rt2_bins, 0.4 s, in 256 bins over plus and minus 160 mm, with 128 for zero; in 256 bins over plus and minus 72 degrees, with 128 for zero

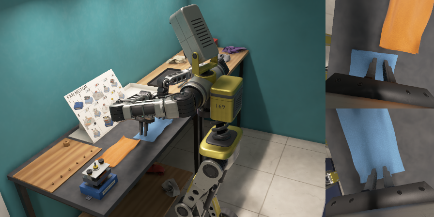R 363 -106 26, 0 26 -97, 100 -3 0, 18. L 370 90 26, 0 26 -97, 100 -2 -1, 18. Base. Camera -476 1312 970, 44 -76 -47, -88 -47 -7

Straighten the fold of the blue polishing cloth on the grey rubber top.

0 128 128 124 128 128 128 213 128 128 124 128 128 128 213 128 128 128
